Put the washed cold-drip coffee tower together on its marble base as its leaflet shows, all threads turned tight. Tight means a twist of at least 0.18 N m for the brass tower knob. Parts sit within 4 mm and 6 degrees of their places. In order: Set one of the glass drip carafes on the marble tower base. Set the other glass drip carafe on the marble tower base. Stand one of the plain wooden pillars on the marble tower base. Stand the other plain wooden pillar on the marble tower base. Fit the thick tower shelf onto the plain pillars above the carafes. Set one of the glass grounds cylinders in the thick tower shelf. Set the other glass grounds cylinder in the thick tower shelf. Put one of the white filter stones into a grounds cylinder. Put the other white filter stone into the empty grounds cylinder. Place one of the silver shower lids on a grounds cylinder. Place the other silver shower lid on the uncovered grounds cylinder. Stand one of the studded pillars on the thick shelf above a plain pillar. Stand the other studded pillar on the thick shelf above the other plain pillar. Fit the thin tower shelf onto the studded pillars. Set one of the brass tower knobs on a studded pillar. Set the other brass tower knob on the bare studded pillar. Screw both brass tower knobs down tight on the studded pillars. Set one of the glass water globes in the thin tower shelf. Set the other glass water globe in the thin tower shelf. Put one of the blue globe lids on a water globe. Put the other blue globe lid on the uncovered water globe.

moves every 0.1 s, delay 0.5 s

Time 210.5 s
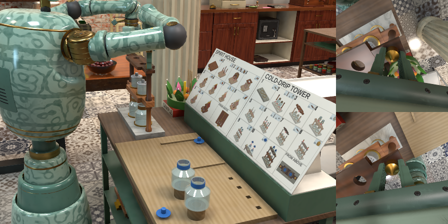C522 R481611650500600499495499400026e504563583 L454611720500600500541500591026e383562727

R500500499500551500500 L500500500500551499500
R500500500500551500500 L499500500500551499500
R500500500500551500500 L499500500500551499500
R500500499500551500500 L500500500500551500500
R500500499500552500500 L500500500500552500500
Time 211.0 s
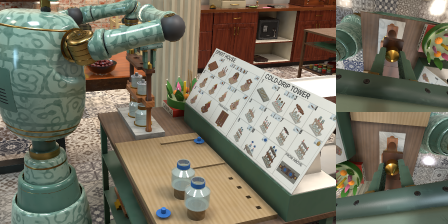C522 R481611650500600500410500457026e502555582 L454611720500600500600500507026e385572727

R500500499500552500500 L499500500500551499500e500504500
R499500499500551500500 L499500500500551499500e497499502
R499500499500551500500 L499500500500551500500e499498501
R500500499500552500500 L500500500500552500500e500500500
R500500500500551500500e496492501 L500500500500551500500e501502499
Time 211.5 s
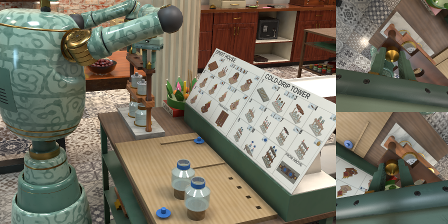C522 R481611650500600500413500550026e499548581 L454611720500600500562500421026e387579725

R500500500500552500500 L499500500500552500500
R500500499500552500500 L499500500500552500500
R500500499500548500500 L499500500500547500500
R500500499500530500500 L500500500500530500500
R500500499500510499500
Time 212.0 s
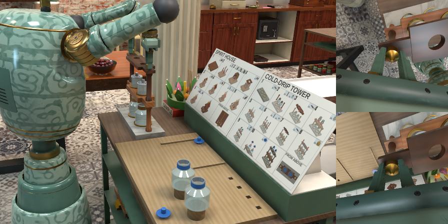C522 R481611651500600500483500598026e496541582 L454611720500600500480500402026e387579726

hold
L499500500500500500500
R500500499500496500511 L499500500500497500511
R500500499500477500500 L499500500500478500500
R500500500500458500500 L500500500500459500500
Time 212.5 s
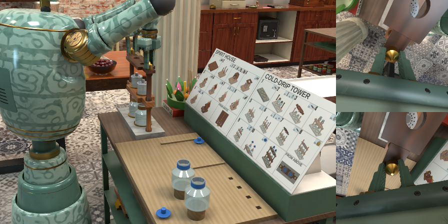C522 R481611651500600500555500583026e493535583 L454611720500600500418500443026e388584724

R499500500500450500500 L500499500500451500500
R499499500500449500500 L500499499499449500500
R499499500500449500500 L500499499500449500500
R500500500500449500500 L499499499500450500500
R500500500500449500500 L499499500500450500500
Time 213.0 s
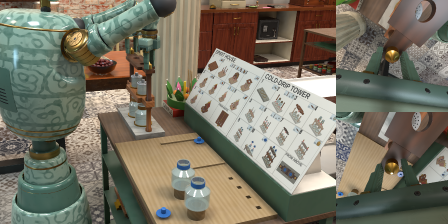C522 R481612650500600500535500594037e494536582 L454611720500600500433500426037e388583725

R499499500500448500500 L500499500500449500500
R499499500500449500500 L500499500500449500500
R500500499500449500500 L500499499500449500500
R500500499500449500500 L499499499500449500500
R499500500500449500500 L499499499500449500500
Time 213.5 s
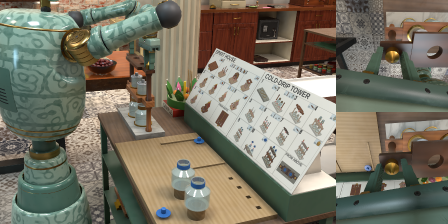C522 R481612651500600500435500576037e499547582 L454611720500600500532500405037e385572727

R499500500500449500500 L500499500500450500500
R500500500500448499500 L500500500500450500500
R500499500500449499500 L500500499500449500500
R499499500500449500500 L499499499500449500500
R499500499500448500500 L499499499500449500500
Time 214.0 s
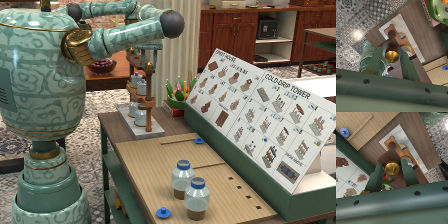C522 R481612650500600500400500499037e501553581 L454611720500600500593500463037e384565727

R500500499500449500500 L500499500500449500500
R500499500500449500500 L500499500499450500500
R500499500500448499500 L499499500500449500500
R499500500500449499500 L499500500500449500500
R499500500500449500500 L499500499500449500500
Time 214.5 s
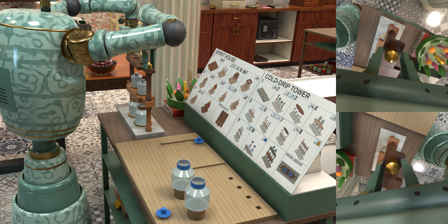C522 R481611651500600500445500416037e503561582 L454611720500600501583500556037e383558726

R499500500500448500500 L500499499500449500500
R500500500500448500500 L500499500500449500500e499496498
R500500499500448500500 L499499500500449500500e501500500
R499499500500449500500 L499500500500449500500e500500500
R499499500500449499500 L500499500500449500500e499500500
